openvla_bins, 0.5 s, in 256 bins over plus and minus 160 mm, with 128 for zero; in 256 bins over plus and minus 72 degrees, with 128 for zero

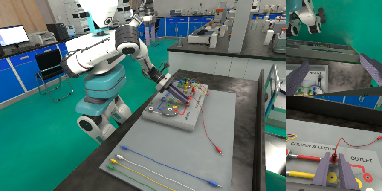R 227 21 826, 77 64 -6, -47 50 -73, 21. L 54 -391 1103, 8 85 52, 31 -52 80, 128. Base. Camera 558, -8 -85 -52

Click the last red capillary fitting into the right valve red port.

96 76 104 130 115 128 41 128 128 128 128 128 128 255 128 128 128
